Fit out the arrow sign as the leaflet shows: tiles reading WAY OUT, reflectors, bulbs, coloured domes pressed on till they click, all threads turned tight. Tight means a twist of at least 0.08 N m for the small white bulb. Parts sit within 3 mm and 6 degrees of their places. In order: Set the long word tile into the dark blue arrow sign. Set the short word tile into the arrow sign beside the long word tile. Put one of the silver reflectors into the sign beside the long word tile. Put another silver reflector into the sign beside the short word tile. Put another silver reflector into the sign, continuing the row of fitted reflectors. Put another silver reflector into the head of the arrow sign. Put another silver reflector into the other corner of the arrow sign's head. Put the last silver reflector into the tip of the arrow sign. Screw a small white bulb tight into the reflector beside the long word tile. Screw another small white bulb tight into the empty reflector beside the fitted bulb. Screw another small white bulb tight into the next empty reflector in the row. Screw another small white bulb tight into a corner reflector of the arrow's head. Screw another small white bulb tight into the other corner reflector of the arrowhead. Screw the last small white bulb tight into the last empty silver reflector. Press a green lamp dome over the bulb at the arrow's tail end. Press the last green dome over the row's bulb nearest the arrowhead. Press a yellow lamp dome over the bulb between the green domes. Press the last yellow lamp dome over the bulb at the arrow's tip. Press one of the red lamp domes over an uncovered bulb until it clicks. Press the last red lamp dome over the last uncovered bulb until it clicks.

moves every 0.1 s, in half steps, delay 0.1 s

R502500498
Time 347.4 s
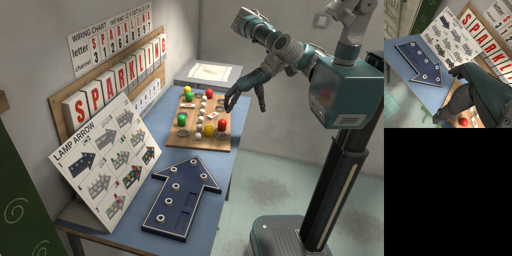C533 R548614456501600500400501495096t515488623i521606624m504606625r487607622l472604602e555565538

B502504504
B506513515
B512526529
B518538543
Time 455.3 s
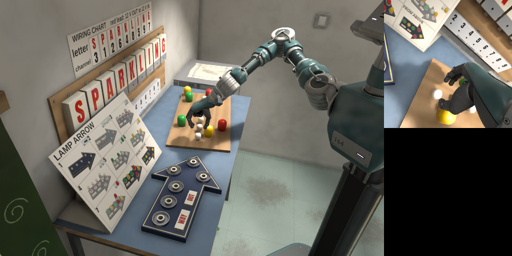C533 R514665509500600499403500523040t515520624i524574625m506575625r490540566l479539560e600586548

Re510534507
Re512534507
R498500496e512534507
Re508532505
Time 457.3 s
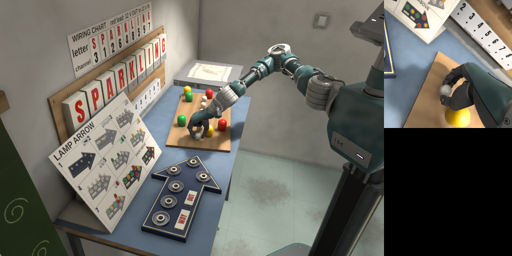C533 R514678509500600500403500523021t515529625i524564626m506565626r490540566l479539560e600602550

Rt502517494i499495498m500494496r500500497l500500497
Rt502520493i499492497m499491496l501500497
Rt502517494i499491497m499490496r500500497
Rt501518494i498489497m500488496r500500497l501501498
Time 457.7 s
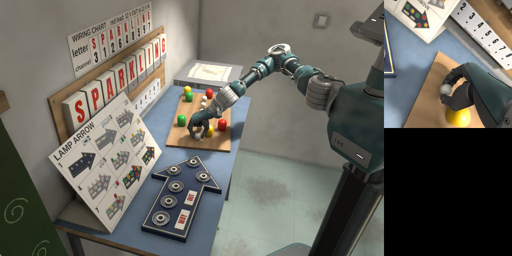C533 R514678509500600500403500523019t515531624i524565625m506565625r490540563l479539557e600602550

Rl501500498
R500496496i499490497m500489496r500500497l500500498
R500490496l500500498
R500482498r500501497l500500498
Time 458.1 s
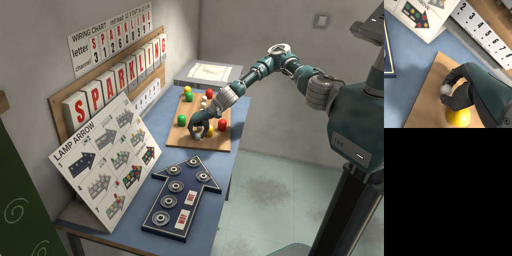C533 R514678509500600500403500523019t515531624i524564625m507565625r490540560l479539555e600602550

R498474496500498500500
R495460484500486500500l500501498e514502503
R490448465500470500500r499501498e508504503
R482456433500456500500
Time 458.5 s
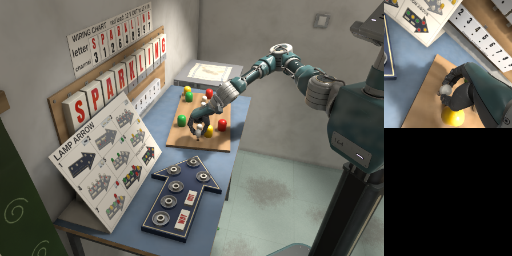C533 R514672508500600500402500519019t515531624i524564625m507565625r491541558l479540552e602602550

R474474404500450500500
R469492390502446500500r500502499l500501499
R467498388502446500500
R467500388500446500500
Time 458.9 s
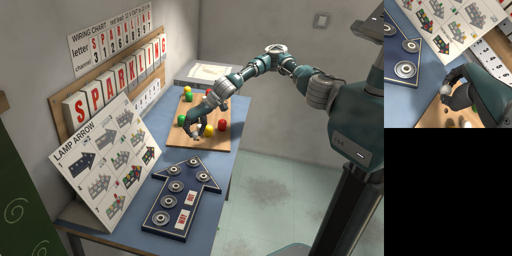C533 R509666491500600501401500484019t515531624i524564625m507565625r490542556l478541551e593602548

R470502386500446500500
R470502386500448500500
R469500388500448500500
R469500388498446500500
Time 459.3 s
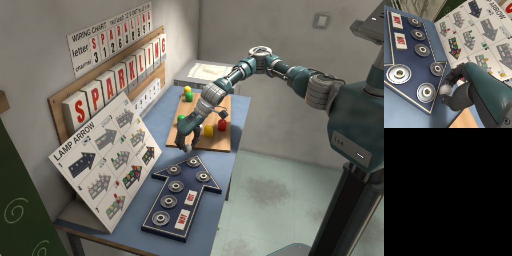C533 R502666468500600501415501447019t515531624i524564625m507565625r490543556l478542550e574603541

R469500388498446502500
R469502388500448502500
R471502388500448500500
R471502388500446500500
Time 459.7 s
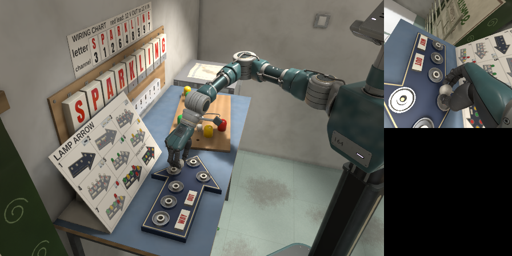C533 R495666445500600500441500419019t515531624i524564625m507565625r490543556l478542550e556605528

R471500388500446502500e432508411
R471500390500446502500
R471498390500446502500
R473504392500446500500
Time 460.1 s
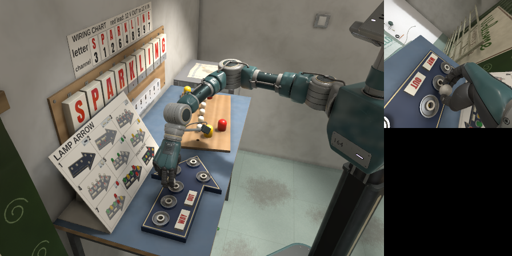C533 R488666422500600500477500403019t515531624i524564625m507565625r490543556l478542550e540607507

R475506400500446500500
R481514421500448502500
R488518443500452502500
R494516472500468502500
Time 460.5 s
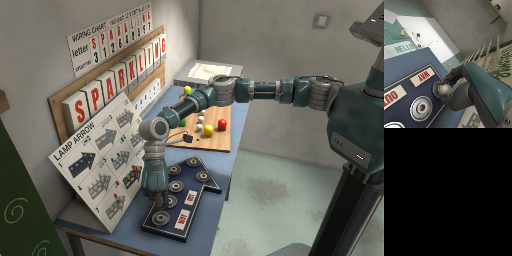C533 R482667402501600500516500401019t515531624i524564625m507565625r490543556l478542550e531612480

R499504490
hold
hold
hold
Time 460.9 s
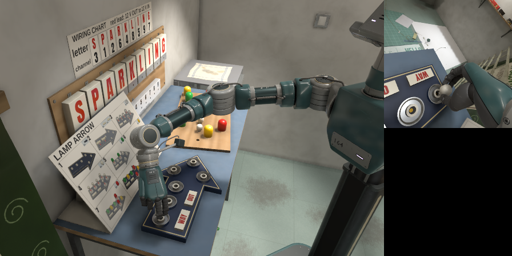C533 R481669398500600500530500405019t515531624i524564625m507565625r490543556l478542550e531613472

hold
R504500500
R506498500
hold
hold
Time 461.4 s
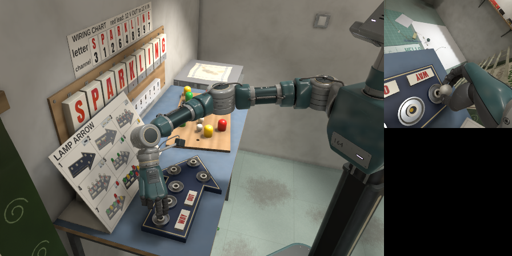C533 R482669398500600500530500405019t515531624i524564625m507565625r490543556l478542550e531613472

R502500500
hold
R502504500
R504512502
R504516502
R504514500
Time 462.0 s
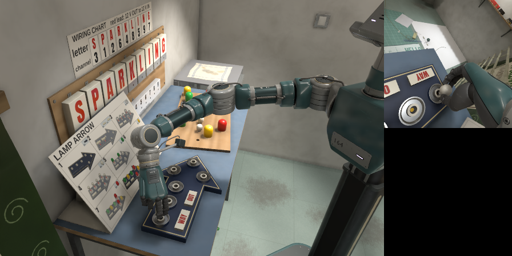C533 R482670398500600500530500405019t515531624i524564625m507565625r490543556l478542550e531614472

R504510498
R504508498
R502508500
hold
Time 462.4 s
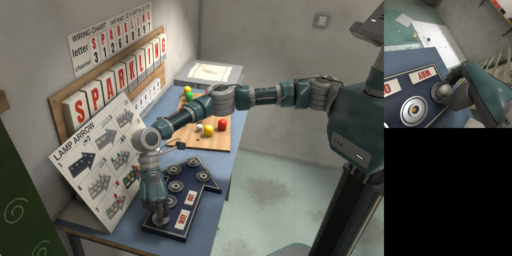C533 R482672399500600500530500405019t515531624i524564625m506565625r490543556l478542550e531615472

hold
R504502500502504500500e501496512
R504502500500512500500e501496522
R504502500500540500500
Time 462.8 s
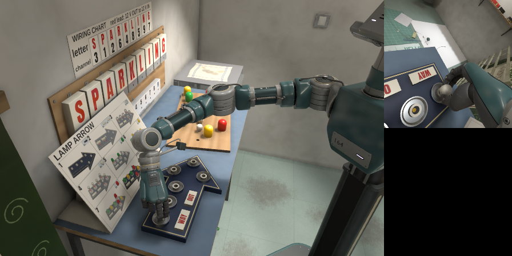C533 R482672399500600500528500404019t515531624i524564625m506565625r490543556l478542550e531615473

R504502500500570500500e507476573
R504502500500582500500
R502502500500576500500
R502502500500570500500
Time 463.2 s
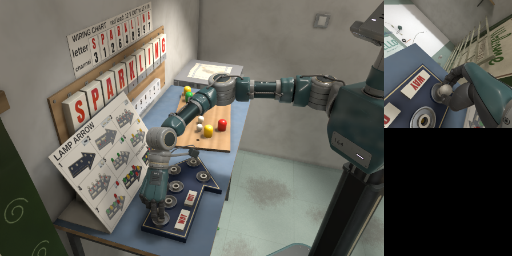C533 R482673399500600500481500402019t515531624i524564625m506565625r490543556l478542550e532610483

R504502498500568500500e503458522
R504502498500566500500
R504502498500566500500e500462498
R502502498500566500500
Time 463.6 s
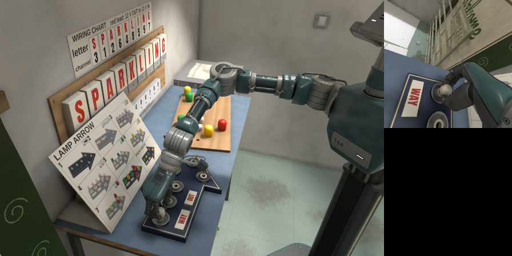C533 R482673398500600500437500422019t515531624i524564625m506565625r490543556l478542550e532601486

R502502498500572500500
R502502498500586500500
R502502496498598500500e491500449
R500502496498606500500
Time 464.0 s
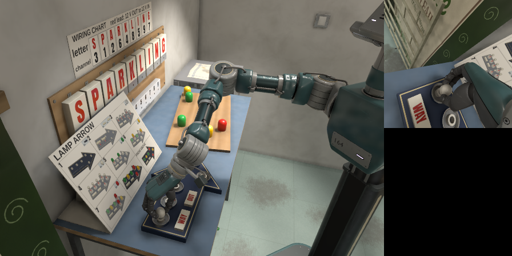C533 R482673398500600500405500468019t515531624i524564625m507565625r490543556l478542550e531599481

R500502496500612500500t503519494i498491497m499489495
R500502496500616498500e498514406
R500502498500616498500
R500502498500614500500
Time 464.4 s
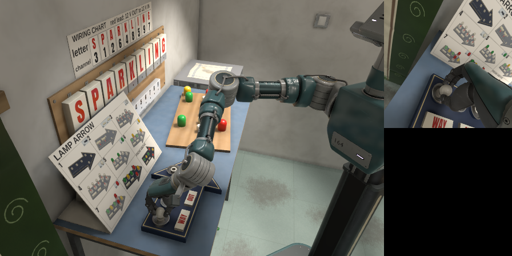C533 R482673398500600500412500547019t515530624i524564625m506564625r490543556l478542550e530600462

R500502498500612500500e518528407
R500502498498602498500
R500502498498592498500t502519494i498492498m500491497
R502502500500564500500t501509498i499496499m500495499
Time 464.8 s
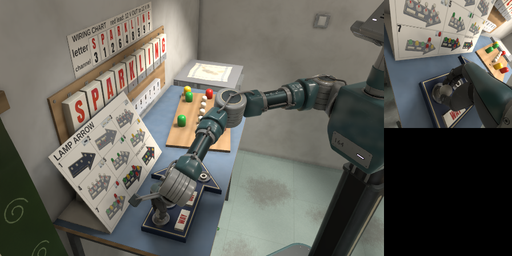C533 R482673398500600500469500595019t515530624i524563625m506564624r490543556l478542550e534606441

R502502500500526500500t501500500i501500500m500499500
R502502500500502500500t500499500i500501500m500501500
R502502498500496500500t500499500i500502500m500502500
R502502496500472500500t500499500i500503500m500503500
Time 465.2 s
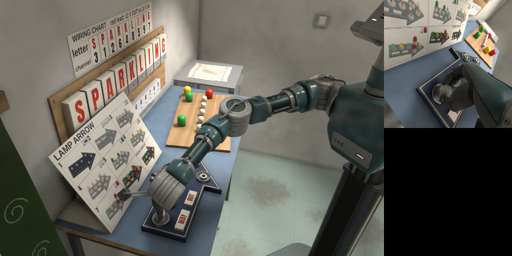C533 R482673398500600500488500599022t515527624i524565625m506565625r490543556l478542550e537609433

R502500496500436500500t500498500i500503500m500504500
R502500500500408500500t500495500i500505500m500505500r500499502l500499501e467464600
R502500500500394500500t500495500r500498506l501498505
R504500498502390500500r500498504l500499504
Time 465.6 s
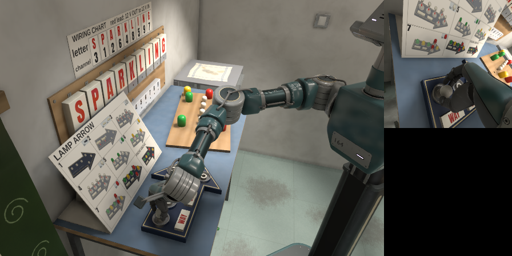C533 R481673398500600500442500582031t515524624i524570625m506570625r490542557l478541551e533605445

R506500498500388502500r500497504l501499506e488476617
R506500498500388502500r500498504
R504500500500388500500l501499504e503486612
R502500500500390500500i500501500l500500502
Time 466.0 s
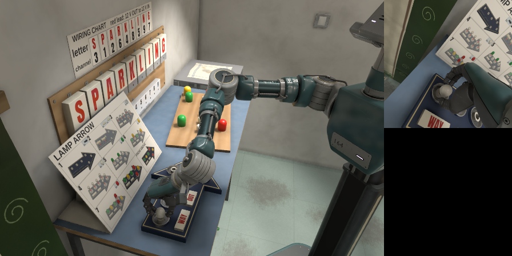C533 R482673398500600501401500514034t515522624i524571625m506571625r490539563l479539558e530600466

R502498500500398500500r500501502e510492585
R502500500500408500500e512486565
R500498498498420500500
R500500500498430500500
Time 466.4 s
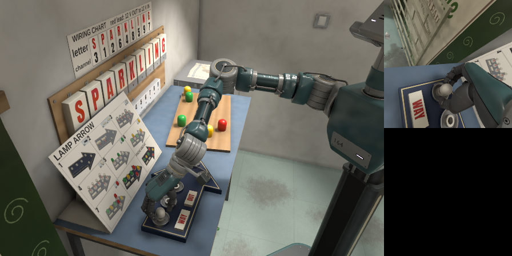C533 R483673399500600501417501445035t515522624i524572625m506571625r490540565l479539560e531597481

R498498500498436500500
R498500500500438500500
R500500498500438502500
R502502498500436500500
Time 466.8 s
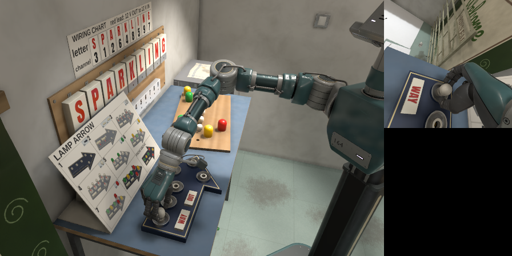C533 R482673399500600501451501413035t515522624i524572625m506571625r490540566l479539560e532599485

R502500498500434500500e502580496
R502500498500424500500e503590478
R502504502500412500500e500578446
R502504500500408500500
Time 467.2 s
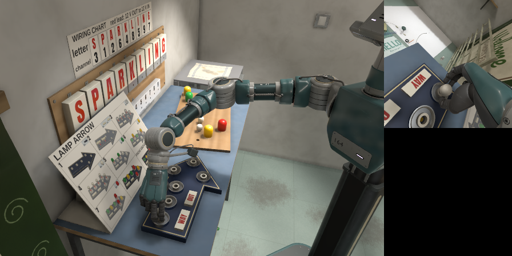C533 R482673399500600501500501400035t515522624i524572625m506571625r490540566l479539560e532613482

R504504498500412500500
R502500498502418502500
R504498498502440502500t500506500i500496500m500495500
R504496498502474500500t500511500i500490500m500489500
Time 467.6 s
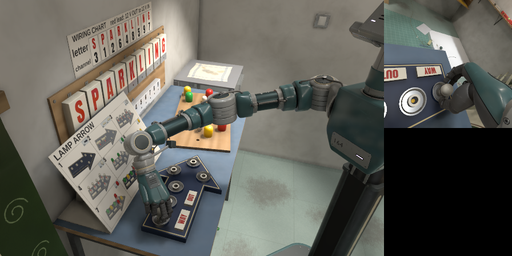C533 R482673399500600499558499418035t515522624i524572625m506571625r490540566l479539560e531618462

R502498500502516500500t500512500i500489500m501488500
R502500500502556502500t500501500i500491500m500498500
R502502502502580502500t500507497i499501499m500497497l500500499e502508622
R502502502500590500500t501516495i498498498m499493496r500500497l500500497
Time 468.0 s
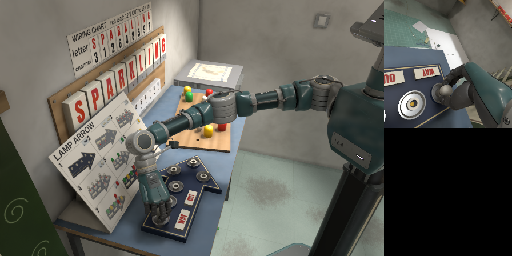C533 R482673399500600500541500409022t515528625i525563626m506565626r490540566l479539560e531618465

R502502500498592500500t503521493i498494497m499488495l501500497
R502500498498590500500t502518494i499492497r500500497
R502500498500584500500t501518494i499490497m500487495r500500497l501501498e510472561
R502500496500578500500l501501498
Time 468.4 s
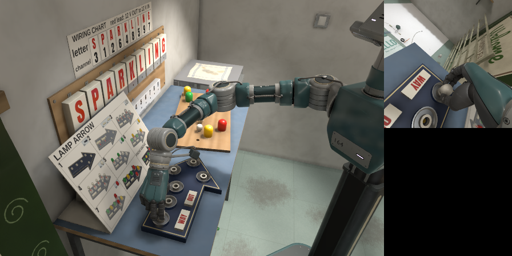C533 R482673399501600501478501403019t516532624i524565625m505566625r490540562l479539556e533617484

R504500498498576502500r500500497l500500498e504486526
R504500498498574500500i498491498r500500497l500500498
R502500498500574500500
R502500496500582500500r500501498l500501498
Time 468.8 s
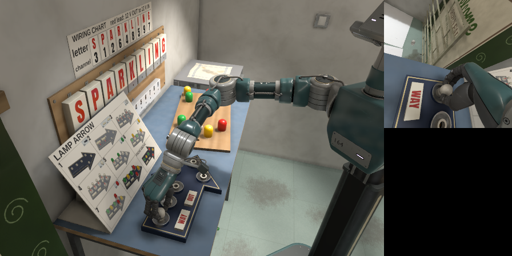C533 R482673399500600500430500428019t516531624i524565625m506565625r490540559l479540553e533613488

R502502496500592500500
R502502496500602500500e489504447
R500500496500608500500r499501499l500501499
R500500498500610500500
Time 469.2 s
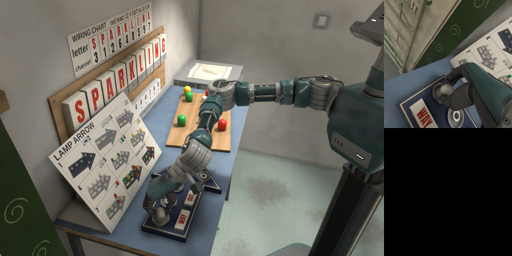C533 R482673398500600500401500489019t516531624i524564625m506565625r490541557l479541552e532614480

R500500498500612498500
R500500498500614498500t500517495i499493498m500489496r500501499e503510398
R500500498500614500500t500514496i499495499m500491497
R502500500500610500500t500516495i499494498m500490496r500502499
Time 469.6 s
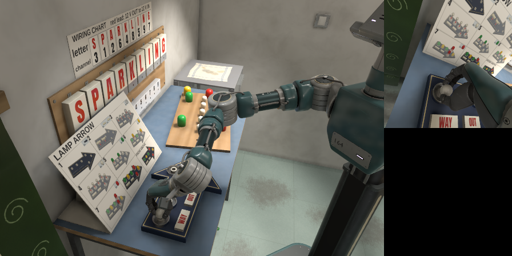C533 R482673398500600500424500565019t516530624i524564625m506565625r490542556l478542551e531617459

R502502500500602498500t501519494i499493498m499489496
R502502500500592498500t501520493m499488495e524490409
R504500500502558500500
R504500500502524500500
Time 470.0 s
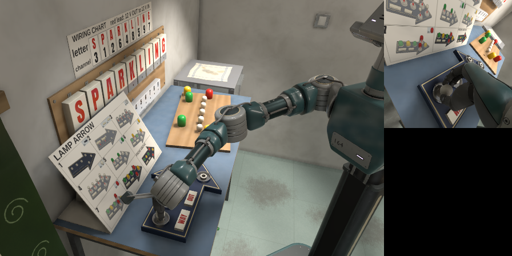C533 R481673398500600500484500599019t515530624i524564625m506564625r490543556l478542551e536617437

R504500500500504500500
hold
hold
R502500500500494500500t499516495i499494498m500491496
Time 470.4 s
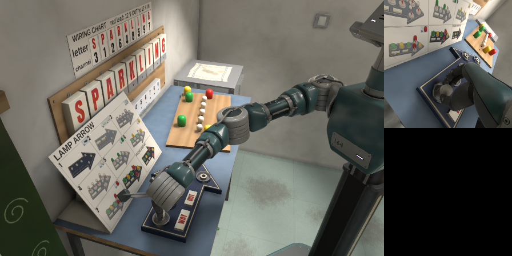C533 R481673398500600500489500599019t516530624i524564625m506564625r490543556l478542551e537617434

R502500500500490500500t500506499i499498500m500497499
Rt500499500i500501500m500501500
R502500500500490500500t500499500i500501500
R502502498500456500500t499499500i500502500m500502500
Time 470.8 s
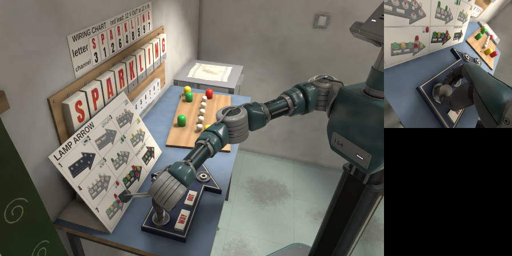C533 R482673398500600500485500599022t517528625i524565625m506565625r490543556l478542551e537617435

R502502498500418500500t499499500i500502500m500502500
R502500500500398500500t499495500i500505500m500505500r500499501l500500501e470492616
R502500498500392500500t499494500i500505500m500505500r500498504l501498503
R504500498500388500500r500499503l501497504
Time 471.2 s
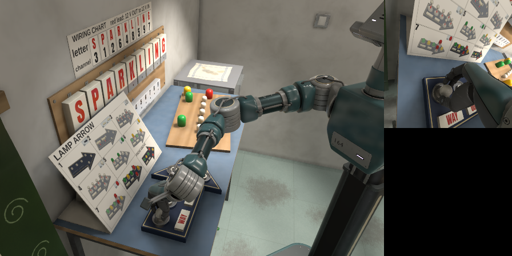C533 R482673398500600500433500574029t516525625i524569625m506569625r490543556l478542552e533617450

R504502498500388502500m501502500r500498506l501497504e494486624
R504500500500388502500r500499504l500499505
R504500500500388500500r500500504l500501503
R502500500500390500500r500500502l500501503e513486601
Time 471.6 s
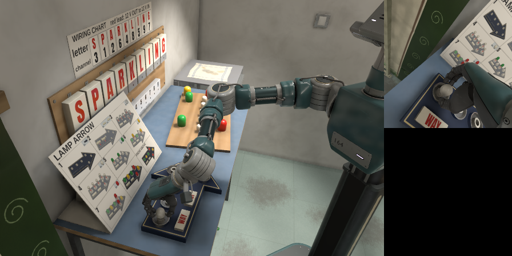C533 R482674398500600501400500502035t515522625i524571625m506572625r490541563l479538558e531614472

R502500500498392500500r500500502
R500498500498402500500r500500502e512480561
R498498500498418502500r500500502
R496496500498426502500
